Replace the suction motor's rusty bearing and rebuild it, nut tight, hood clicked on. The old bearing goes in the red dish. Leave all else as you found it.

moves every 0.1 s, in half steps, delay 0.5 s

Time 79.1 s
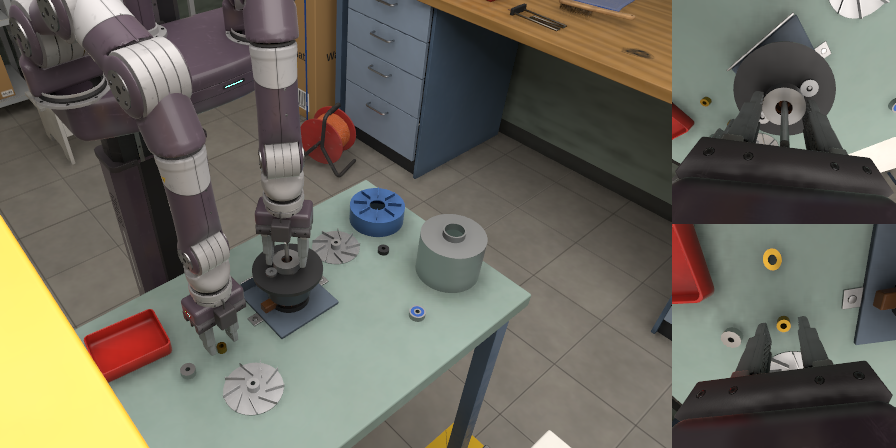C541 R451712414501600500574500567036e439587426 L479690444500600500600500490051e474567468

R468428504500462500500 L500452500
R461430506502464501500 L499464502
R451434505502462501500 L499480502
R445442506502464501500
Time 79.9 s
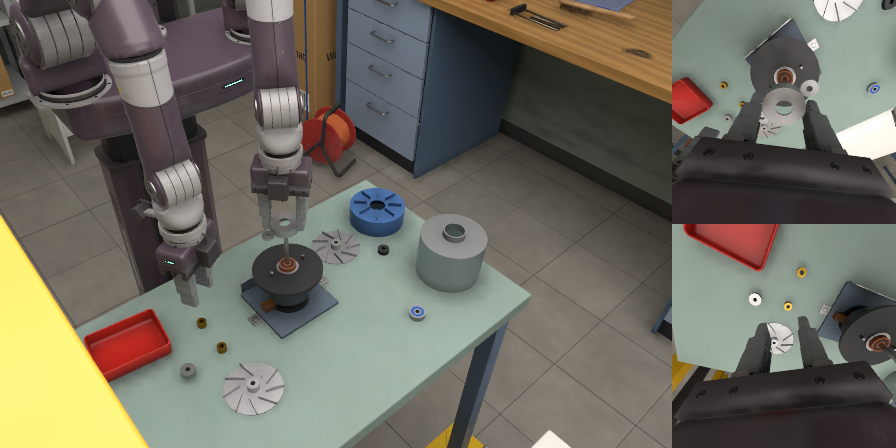C541 R444680415501600500531500595036e429556431 L479668444500600500600500490051e473549477

R500498503
hold
hold
hold
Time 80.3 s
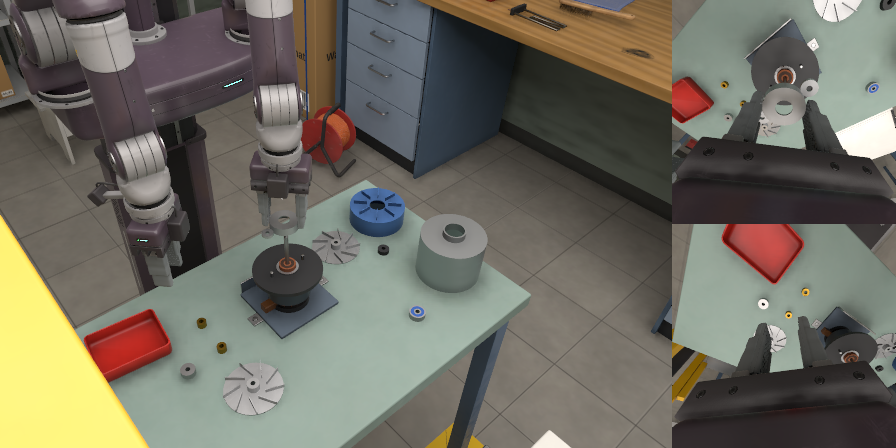C541 R434670415501600500510500600036e420547434 L479667444500600500600500490051e473549477

hold
R500498503 L502496504
hold
hold
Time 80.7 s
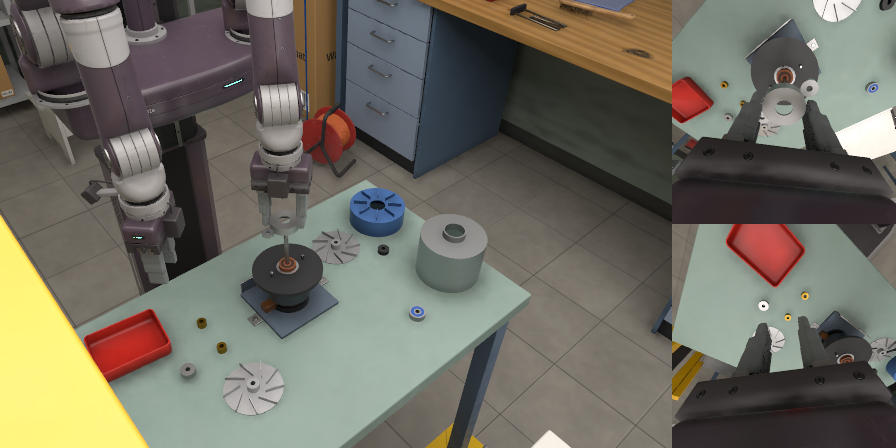C541 R433669416501600501508499600036e419546434 L479667444500600500600500490051e473549477

R500498503
hold
R514498512500498500500 L515500507
R539498528500492500500 L544500516
R566498543499488502503 L574498524
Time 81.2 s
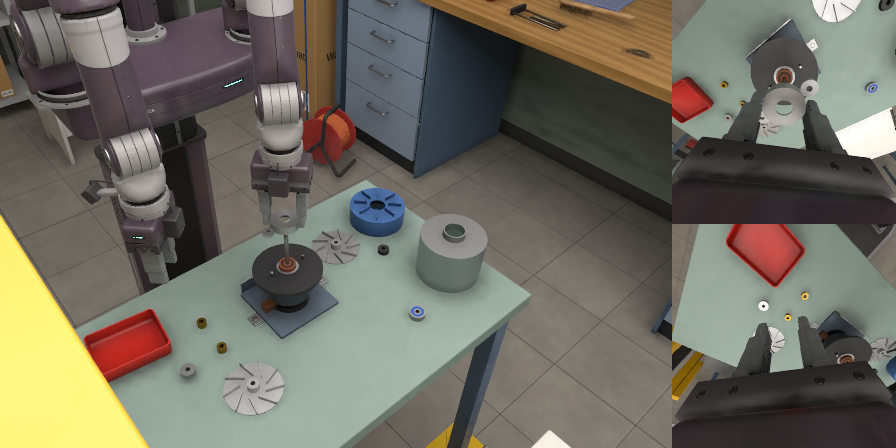C541 R433669416501600501508499600036e419546434 L479667444500600500600500490051e473549477

R584498553499486502500 L595498531
R591498559500486500500 L605498534
R593498561501484498500 L606500536
R593498561501484498504 L602508532
R593498561501484498500 L597522531
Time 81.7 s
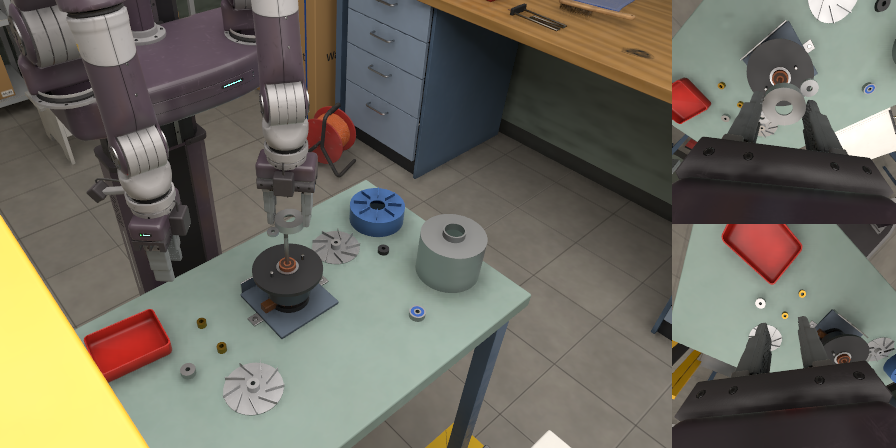C541 R436669418501600501506499600036e422546435 L483667445500600500600500490051e476549478

R591498557501486498500 L583548526
R587500556501486498500 L561576521
R570510547501486498500 L536596513
R545526530501488498500 L516604506
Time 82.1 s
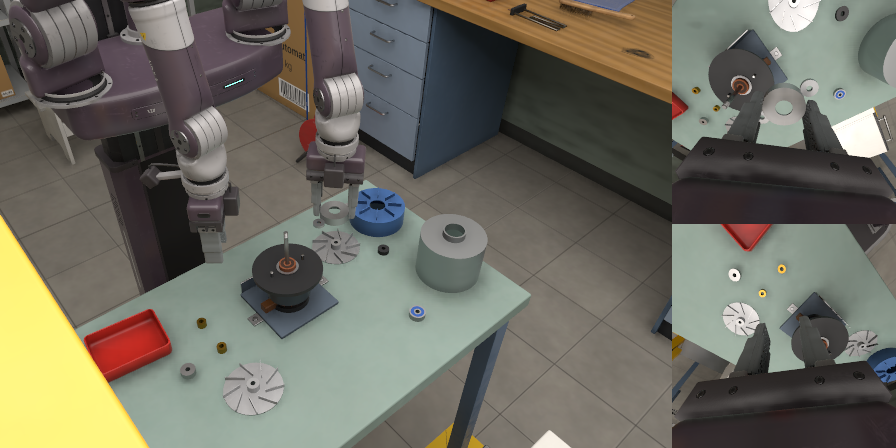C541 R454669429500600500495500600039e433547445 L504667452499600500600501490051e489549482

R521544515501490498503 L502608501
R506560505501490498500 L494608500
R499572502500490497500 L494604500
R497574500500488497500 L497596500
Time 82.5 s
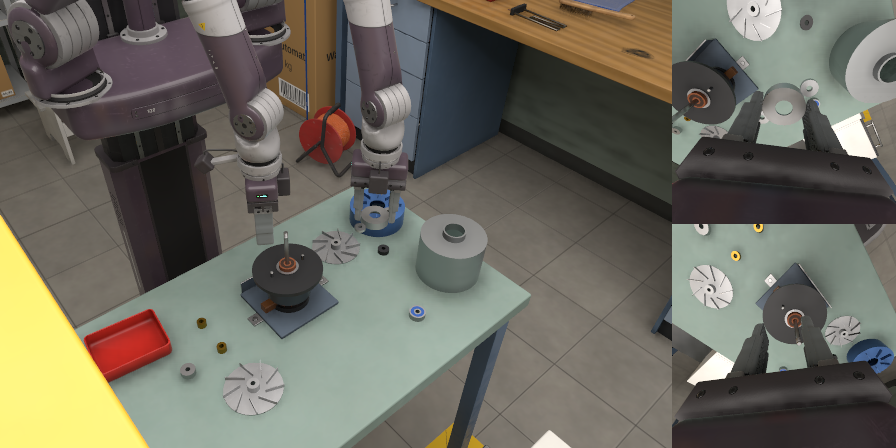C541 R474669441499600500485500599043e443551454 L521677457499600500600501490051e502558483

R497566500501490498500 L497576500
R496552502501494498500 L496552502
R496534502 L494528500
hold
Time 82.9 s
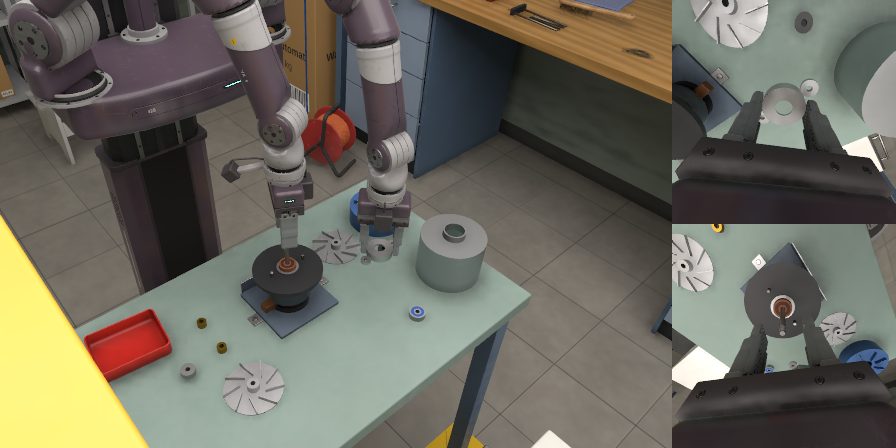C541 R480678445499600500476499597046e450559456 L524699457499600500600501490051e507578479

L497502500
hold
R500498500500500500460 L497502500500500500517
R500498500500500500460
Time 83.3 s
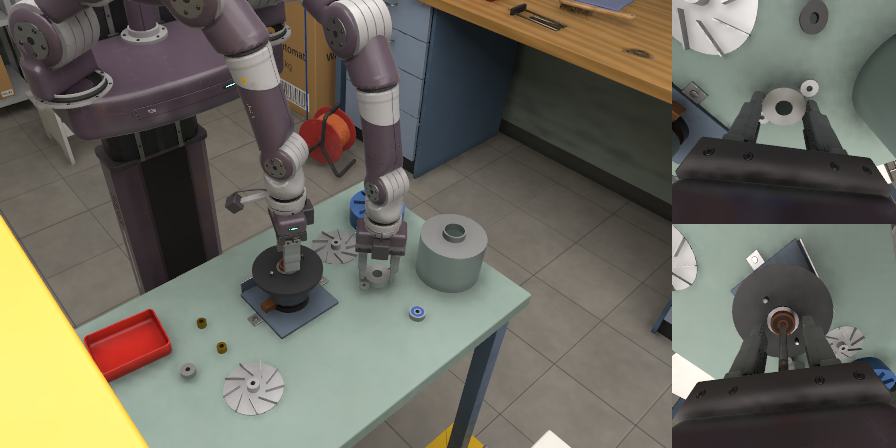C541 R480692445500600501470499595046e454571454 L524716457500600500600500490051e508593477

R497500503500500500471
L499498502
R497498503 L499480502498498499500
R497494503 L499452502500492500500
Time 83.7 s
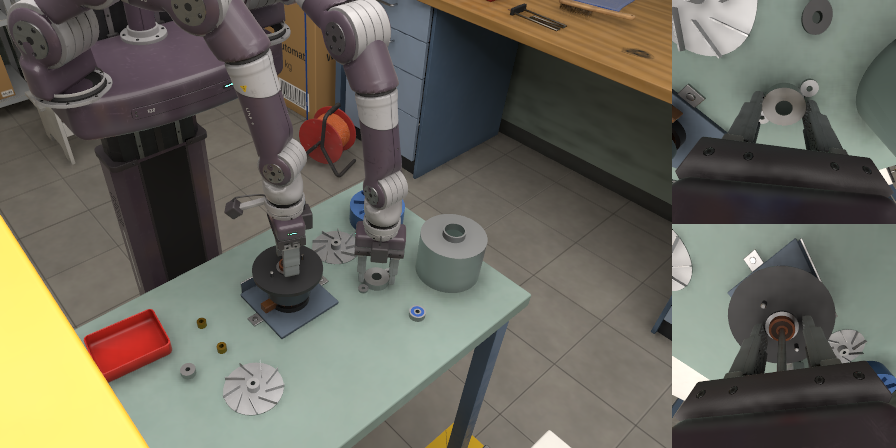C541 R480694446500600501470499595046e454572454 L523717457500600500600500490051e508594477

R497490503500524500500 L499424502500482500500
R497490503499568502500 L497406503500472500500
R497488503499602502500 L498398509500466500500
R497488503498616499500 L496402517502464501500
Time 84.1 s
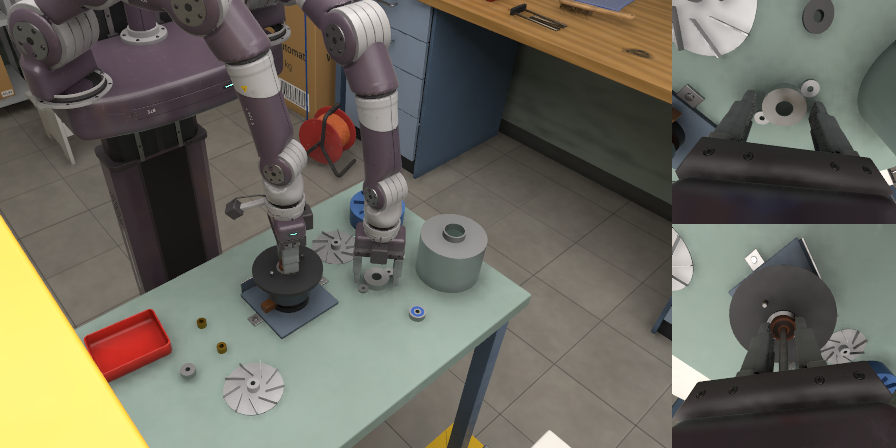C541 R480694445500600501470499595028e454572454 L523717457500600500600500490068e508595477

R497488503498618499500 L494410529502462501500
R497488503500616500500 L493418542503462500500
R499486504500618500500 L493426554503462500500
R498486506501618498500 L491434566500462500500
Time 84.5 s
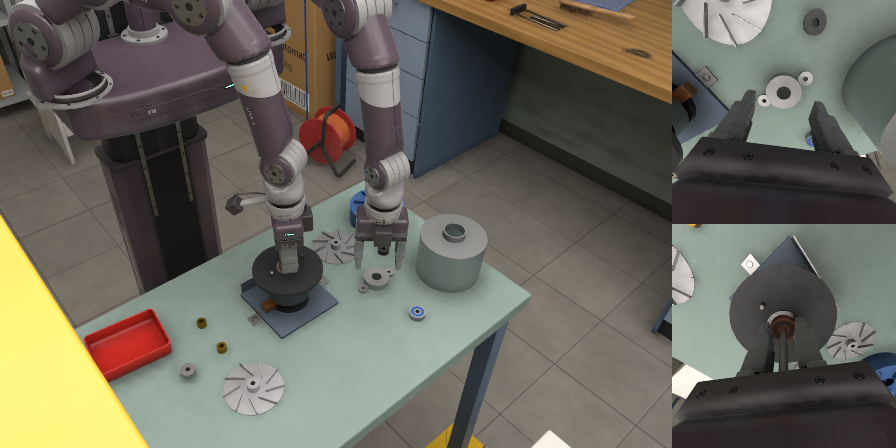C541 R480694445500600500490500600028e454572454 L524704457500600499600500502068e507582478

R498486506501616498500 L489444580500462500500
R499486504500616500500 L490452592502464501500
R500482506500592500500 L490460589502468501500
R500478506500548500500 L490470573502472501500
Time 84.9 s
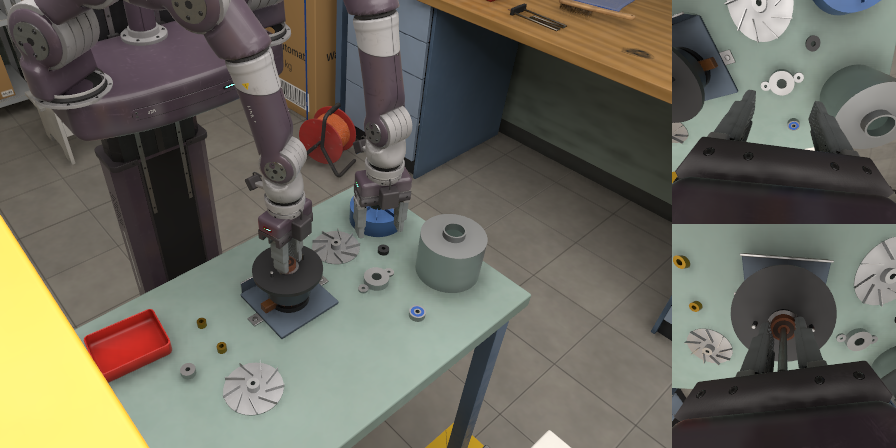C541 R480693445500600499566500575028e454571454 L523685463500600499596500528068e505563484

R500476506 L491480550502482501500
hold
hold
hold
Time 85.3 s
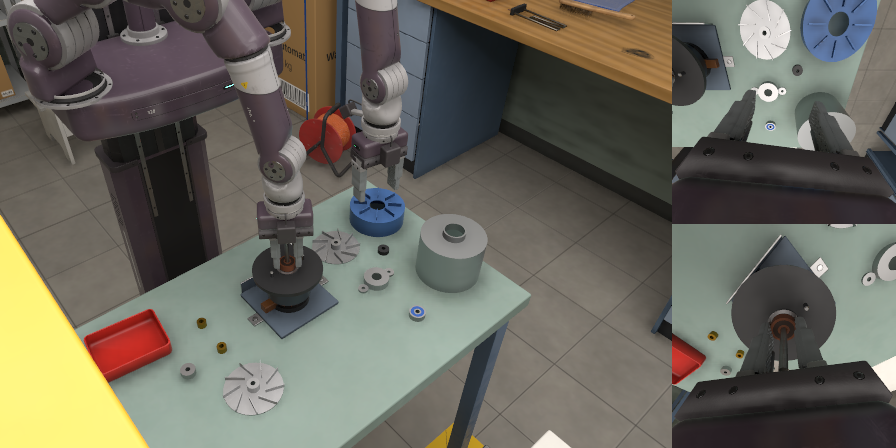C541 R480693445500600499600500501028e454571454 L521673478501600499585500552068e504550495

R500490506
R500496506501500498510
R500498506
L500498503500498500500
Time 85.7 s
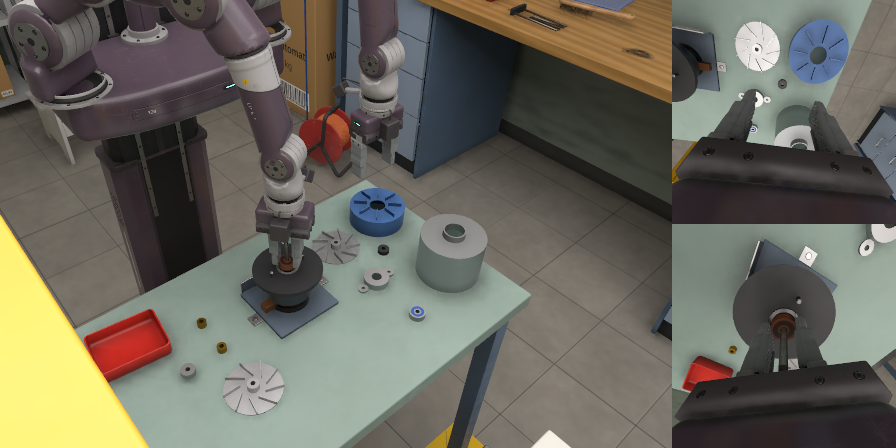C541 R480692445499600499598500480028e454570455 L521669488500600499577500563068e504545502

L500498500
hold
R498506499
R497512500
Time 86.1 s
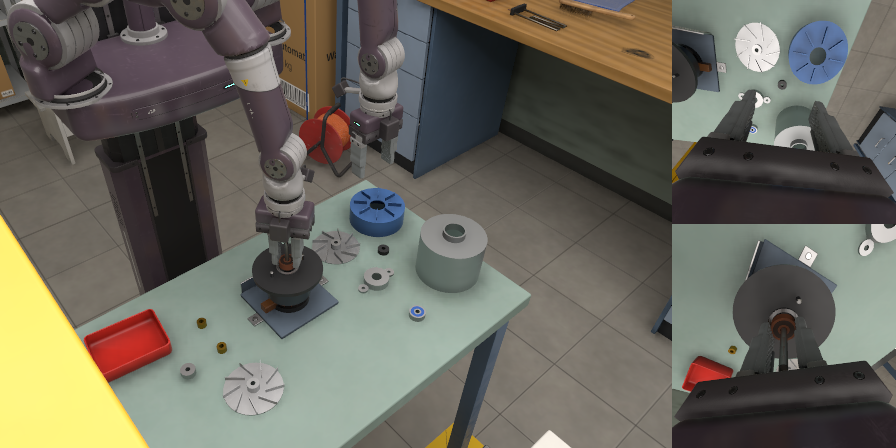C541 R480692445500600499598500480039e454570455 L520669488500600500577500563068e504545502

R496510502
hold
hold
R497498500500500500461
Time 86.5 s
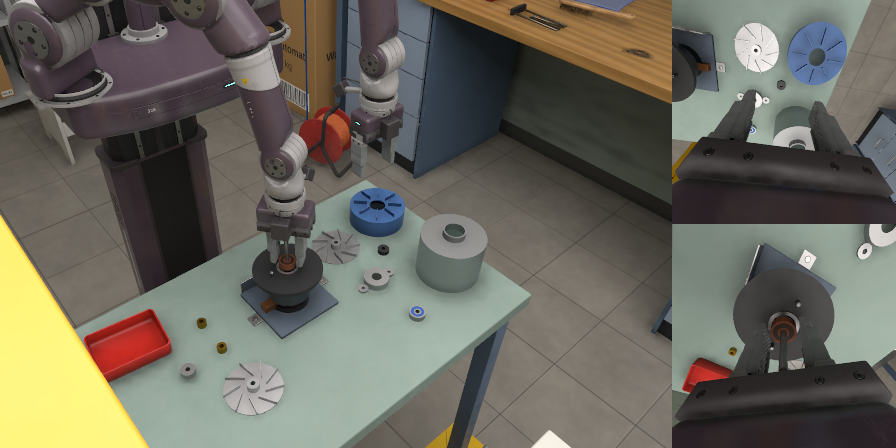C541 R480692445500600499598500480038e454570454 L521669489500600500577500564068e504545502

hold
R500498500
hold
hold
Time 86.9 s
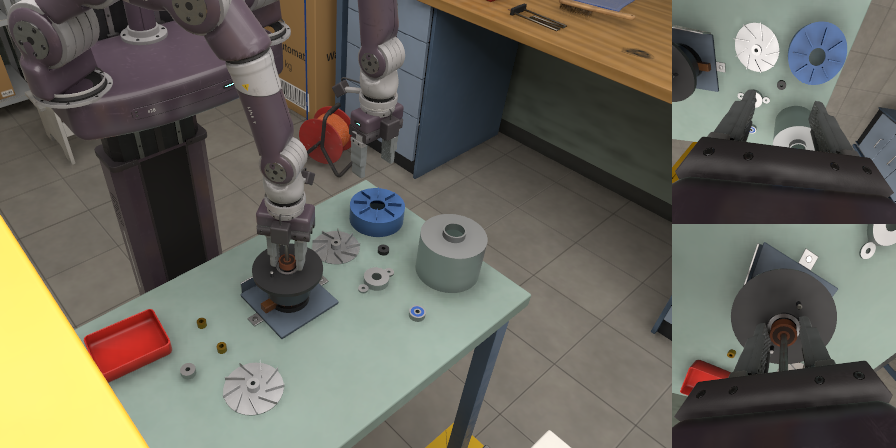C541 R480694445500600500598500480038e454572454 L521669489500600500577500564068e504545502

R500492500
R500488500500492500500
R500486500500454500500
R500484500500412497500 L496498502
R500484500500390497500
R500484500501384498500
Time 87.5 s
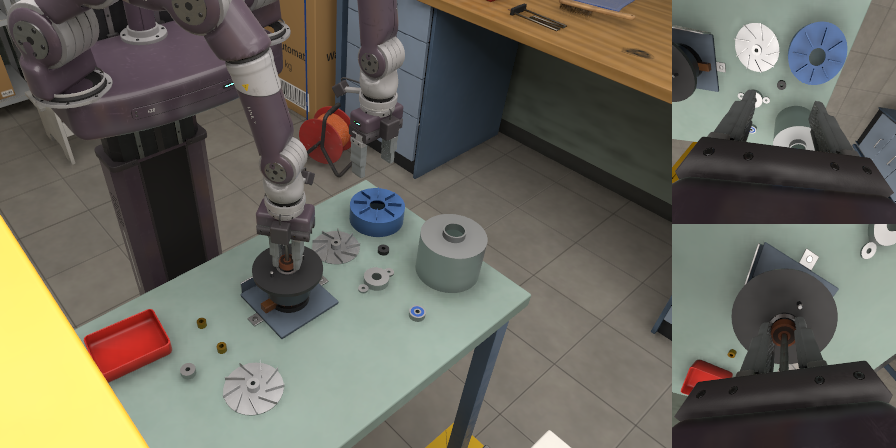C541 R480694446500600500598500480029e454572454 L520669489500600500577500564068e504545502

R500484500500384500500
R502486501500386500500
R502486501501384498500
R503486503501384498500
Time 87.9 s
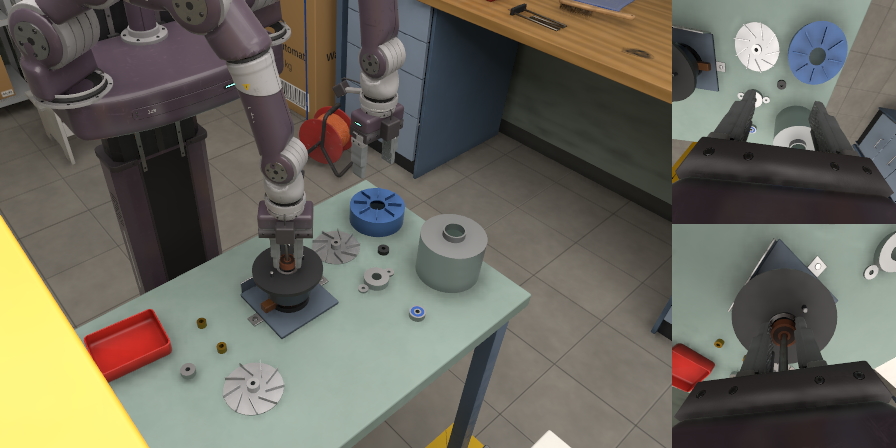C541 R480694445500600500599500512029e454572454 L521669488500600500577500564068e504545502

R503484503500386497500
R503484503500384497500
R503484503501384498500
R505484504500400500500
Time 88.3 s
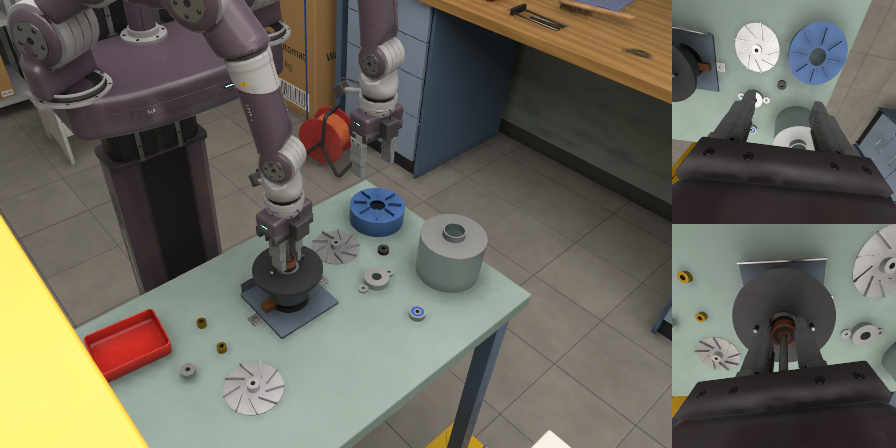C541 R480693445500600500559500581029e454571454 L520669488500600500577500564068e504545502

R503484505500478500500
R503484505500560497500
R503484505500606497500
R503484505498616499500
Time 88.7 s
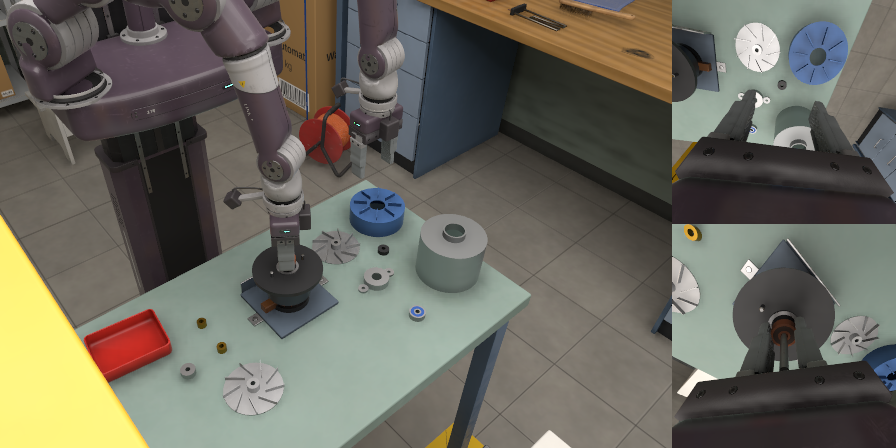C541 R479692445500600500480500598029e454570454 L520669488500600500577500564068e504545502

R503484505498618499500
R505484504500616497500
R503484503500618497500
R503484503500618497500
